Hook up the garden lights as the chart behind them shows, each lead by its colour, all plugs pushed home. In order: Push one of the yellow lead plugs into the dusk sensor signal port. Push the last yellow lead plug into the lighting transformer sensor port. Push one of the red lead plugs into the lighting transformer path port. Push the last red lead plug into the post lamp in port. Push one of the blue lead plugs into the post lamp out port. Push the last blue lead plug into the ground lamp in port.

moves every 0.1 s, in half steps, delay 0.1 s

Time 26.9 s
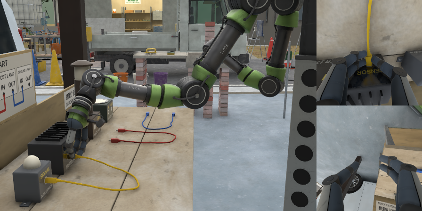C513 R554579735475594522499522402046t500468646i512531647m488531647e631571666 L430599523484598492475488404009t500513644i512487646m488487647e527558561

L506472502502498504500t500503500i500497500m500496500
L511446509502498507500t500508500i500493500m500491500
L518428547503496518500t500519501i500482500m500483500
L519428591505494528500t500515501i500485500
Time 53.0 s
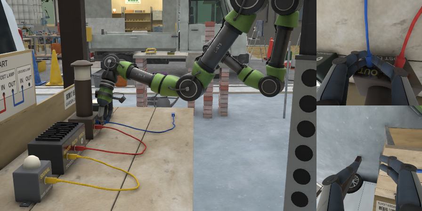C513 R554579735475594522499522402046t500468646i512531647m488531647e631571666 L441599619488596524473520406008t500513644i512488646m488488646e530558590

L503494500t500502500i500498500m500498500
L504476501500504503500t500503500i500497500m500497500
L509454508498510506500t500508500i500491500m500489500
L519442533493524515500t500519501i500482500m500482500
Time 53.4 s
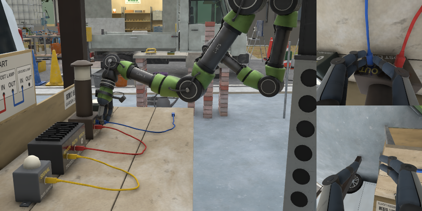C513 R553580736475595522499522402046t500468646i512531647m488531647e631571666 L441597620487596524472520406015t500517644i512484646m488486647e531558590

L530442566488538524500t500517501i500485500m500485500
L540452603485548529500t500509501
L547460633484550531500i500497500m500496500
L557472645486550528500
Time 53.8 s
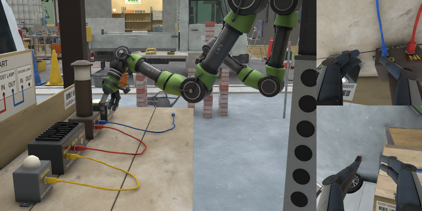C513 R553579735475594522499522402046t500468646i512531647m488531647e632571665 L445588631479596521451509413047t500533645i512469646m488470647e536560592

L567478645489548525500
L581484639491546519500
L596488630494546513500
L609492618496546507500
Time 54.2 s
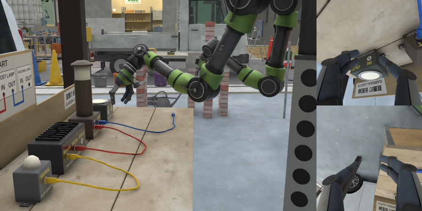C513 R553580736475595522499522402046t500468646i512531647m488531647e632571665 L456585655473594521429495430047t500533646i512469646m488469647e543561599

L621496605496548505500
L633502591496548499500
L643506576494548498500
L649510560494548498500
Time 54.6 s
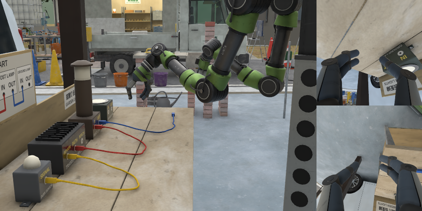C513 R554579736475595522499522402046t500468646i512531647m488531647e632571665 L477584673477594525413491452047t500533646i512469646m488469647e552563602

L654514545494550498500
L655522531494552498500
L650532519493554499500
L625542508493550502500
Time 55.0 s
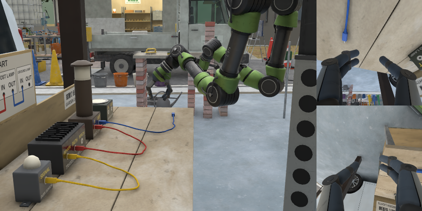C513 R554579736475595521499522402046t500468646i512531647m488531647e632571665 L502587681485595527403491479047t500532646i512469646m488469647e561566599

L594546502495542503500
L554534499497526503500
L525520498499514502500
hold
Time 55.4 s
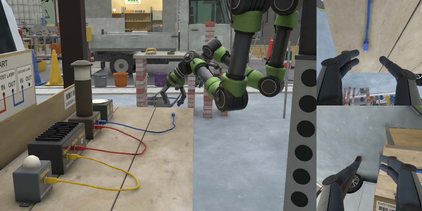C513 R554579736475594521499522402046t500468646i512531647m488531647e632571666 L517594682489596526401488501047t500532646i512469646m488469647e568569591

hold
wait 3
L500498497
L501498496
hold
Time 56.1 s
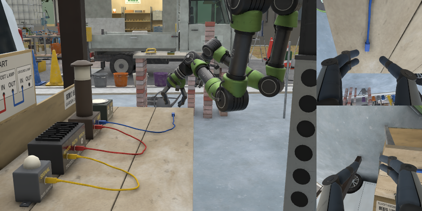C513 R554579736475594521499522402046t500468646i512531647m488531647e632571666 L517595682490596526401488503047t500532646i512469646m488469647e569569590

hold
L500498497
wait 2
L500518500495500488500t500495500i500504500m500505500
L497538500488500477500
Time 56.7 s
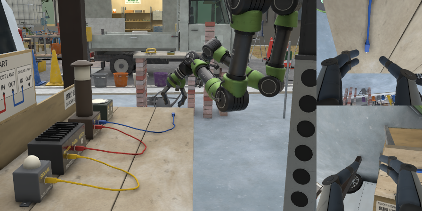C513 R554579736475594521499522402046t500468646i512531647m488531647e632571666 L517595682490596526401489503046t500532646i512469646m488469647e569570589

L497556500485500471500t500495500i500504500m500505500
L497562500485500471500t500495500i500504500m500505500
L498554499490500481500t500495500i500504500m500505500
L500542497494500489500t500495500i500504500m500505500
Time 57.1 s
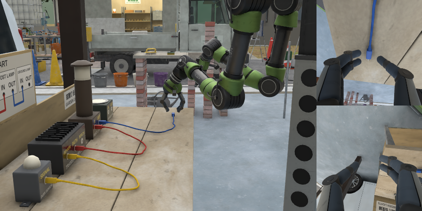C513 R553580736475595521499522402046t500468646i512531647m488531647e632571666 L517604682505598519400505503034t500526646i512474646m488475647e566568594

L501524498t500495500i500504500m500505500
Lt500495500i500504500m500505500
Lt500495500i500504500m500505500
Lt500495500i500504500m500505500
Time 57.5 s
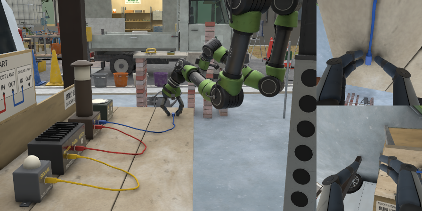C513 R554579736475594522499522402046t500468646i512531647m488531647e632571665 L517608682508598517400507503024t500520645i512478646m488481647e565568595

Lt500495500i500504500m500505500
L503502497t500495500i500504500m500505500
Lt500495500i500504500m500505500
Lt500500501i500504501m500501500
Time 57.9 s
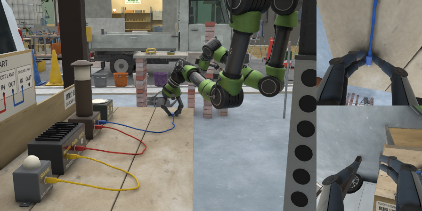C513 R553580736475595521499522402046t500468646i512531647m488531647e632571666 L517608682508598517400507503014t500515646i512483646m488486647e565568595

Lt500501500i500504501
Li500505500
Li500503499
Lt500487495i500509496m500511496
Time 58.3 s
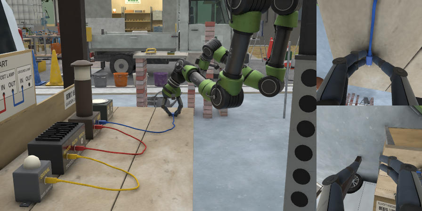C513 R554579736475594521499522402046t500468646i512531647m488531647e632571666 L517608682508598517400507503013t500516646i512486647m488486647e565568595

Lt500475488i500517492m500520491
Lt500467480i500524488m500526487
Lt500469481i500524488
Lt500471483
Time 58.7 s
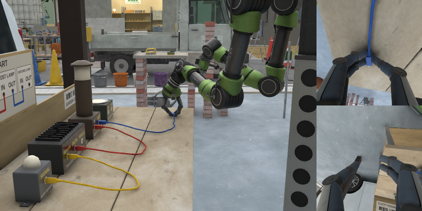C513 R553580736475594521499522402046t500468646i512531647m488531647e632571666 L517608682508598517400508503007t500512644i512488646m488487647e565568595

Lm500526487
L500490500502496501500
L497466500503490500500
L486442507506476502500t500474485i500523488m500525487
L463424518510460506500t500479489i500519491m500521490
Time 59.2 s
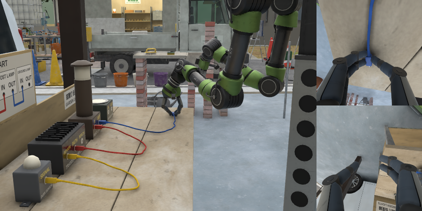C513 R553580736475594521499522402046t500468646i512531647m488531647e632571666 L517607682507598517400507501007t500511644i512488646m488487647e565568595

L437422527512446510500t500481491i500518492m500519491
L408426537515438513500
L389438537515436513500
L373450531516434512500
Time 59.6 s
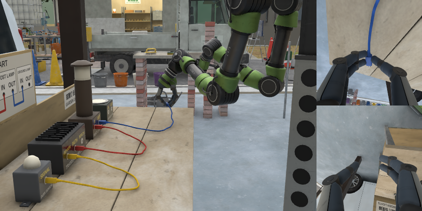C513 R554579736475594522499522402046t500468646i512531647m488531647e632571666 L508594686497597524403504475008t500512644i512488646m488487647e561565602

L368462515515434507500
L366472496511434502500
L373482472510434495500t500479489i500519491m500520490
L384492448510434488500
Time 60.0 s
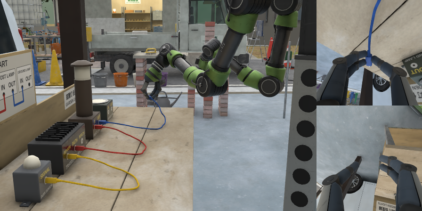C513 R553580736475594521499522402046t500468646i512531647m488531647e632571665 L486588690483594529419503441008t500512644i512488646m488487646e551558613

L399504424510436482500t500480490i500518492m500519491
L416514404510438477500
L431526393512438474500
L440538392512438474500
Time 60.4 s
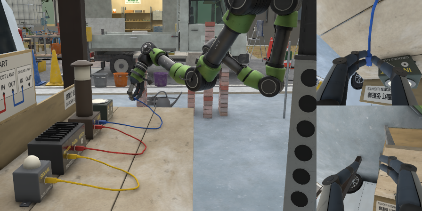C513 R553580736475594521499522402046t500468646i512531647m488531647e632571665 L468588679481594527447513416007t500512644i512488646m488487646e541554614

L445546405511444478500
L445550432509454484500
L454544458505468491500
L473528479
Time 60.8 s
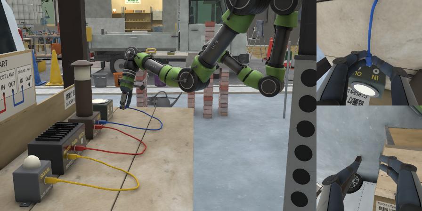C513 R553579735475594522499522402046t500468646i512531647m488531647e632571665 L458595664485595528480525405007t500512644i512488646m488487646e534553608

hold
L497500497500498500500
L501498498
hold
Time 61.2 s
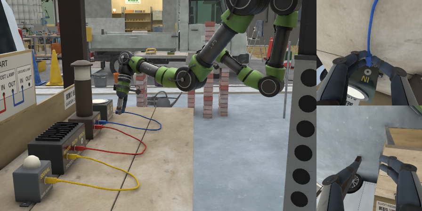C513 R553579736475594522499522402046t500468646i512531647m488531647e632571665 L454599661484595528487526404007t500512644i512488646m488487646e531552608

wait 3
L503498500
hold
Lt500481491
hold
hold
L496498499501506498500
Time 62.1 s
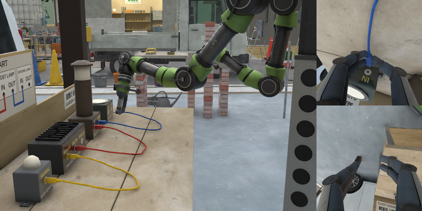C513 R553579736475594522499522402046t500468646i512531647m488531647e632571665 L455599661484595528487526404008t500512644i512488646m488487646e531552608

L490498499500514497500
L486498498500518497500
L484498500500518497500
L482498500501514498500
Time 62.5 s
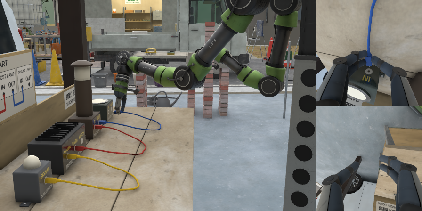C513 R553579736475594522499522402046t500468646i512531647m488531647e632571665 L453599661488595528481526405008t500512644i512488646m488487646e530551608

L480498501500508500500
L477498502
L476498500
L476498500
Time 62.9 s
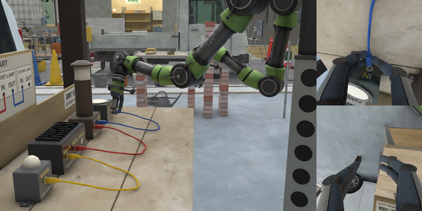C513 R553579736475594522499522402046t500468646i512531647m488531647e632571665 L449599662490595529476526406008t500512644i512488646m488487646e527549609

L477498502
L477498502t500480490i500520490m500521490
L475498502t500477488i500522489m500523488
L476498500t500474486i500524487m500525487
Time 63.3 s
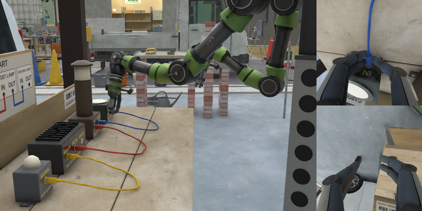C513 R554579735475594522499522402046t500468646i512531647m488531647e632571665 L447599662490595529476526406007t500512644i512487646m488488646e525546610

Lt500473485i500525487m500526486
Lt500471483i500524488m500525488
Lt500471482
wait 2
L494496500t500485493i500513495m500513495
L500496500t500501500i500501500m500501500
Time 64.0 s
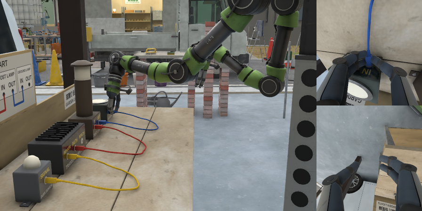C513 R554579736475594521499522402046t500468646i512531647m488531647e632571666 L446599662491595529476526406007t500511644i512487646m488487646e523545610

L501498498t500502500i500499500m500499500
L501494498t500502500i500498500m500498500
L505474497t500503500i500497500m500497500
L517450496500500503500t500508500i500492499m500491499
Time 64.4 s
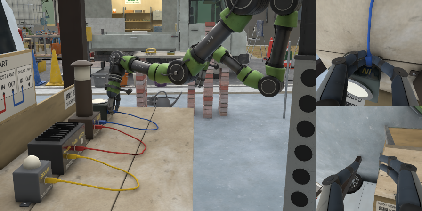C513 R553580736475595521499522402046t500468646i512531647m488531647e631571666 L446599662490595529476526406012t500514644i512485647m488485647e524546610

L548438484496502510500t500519501i500482499m500483500
L580438469494506519500t500522501i500479500m500479500
L607446447491506529500t500516501
L618452433491506535500i500492500m500491500
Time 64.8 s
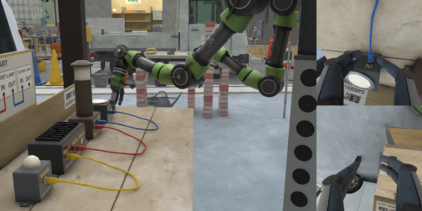C513 R553580736475595522499522402046t500468646i512531647m488531647e632571665 L451590660485595528474524406043t500530645i512470646m488471647e530551608

L610458428493506533500
L590466435495504527500
L558476455t500501500
hold
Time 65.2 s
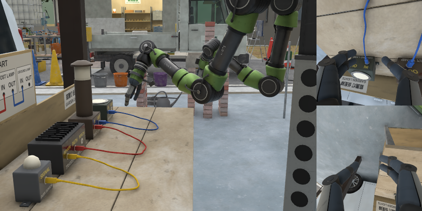C513 R554579735475594521499522402046t500468646i512531647m488531647e632571665 L469583650469592525467514407059t500538645i512462646m488463647e548564597

L511496491
hold
hold
hold
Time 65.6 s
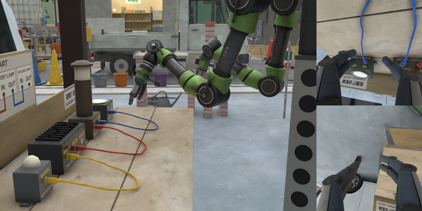C513 R553580736475595521499522402046t500468646i512531647m488531647e632571666 L472582647466591524467512407059t500539645i512462646m488463647e552565594

hold
hold
hold
hold
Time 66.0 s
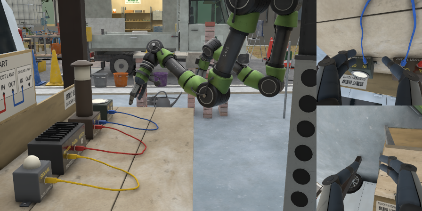C513 R554579735475594522499522402046t500468646i512531647m488531647e632571665 L472581647466591524467512407059t500539645i512462646m488463647e552565594

hold
hold
hold
hold
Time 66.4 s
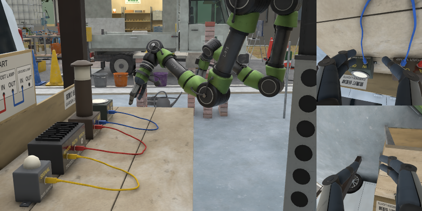C513 R553580736475595522499522402046t500468646i512531647m488531647e632571665 L472582647466591524467512407059t500539645i512462646m488463647e552565594

done
